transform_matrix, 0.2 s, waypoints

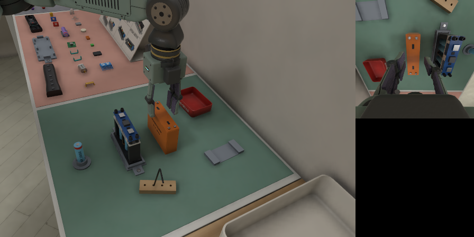R 746 6 116, 0 0 -100, -100 0 0, 46. Base. Camera 499 -463 551, 40 63 -66, 88 -47 9
matrix: 0.004 -1.000 0.000 0.746 -1.000 -0.004 -0.001 0.006 0.001 0.000 -1.000 0.116; gripper: 0.046
base: 0.000 0.000 0.000

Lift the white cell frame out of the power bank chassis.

matrix: -0.007 -1.000 0.004 0.682 -1.000 0.007 0.002 0.005 -0.002 -0.004 -1.000 0.130
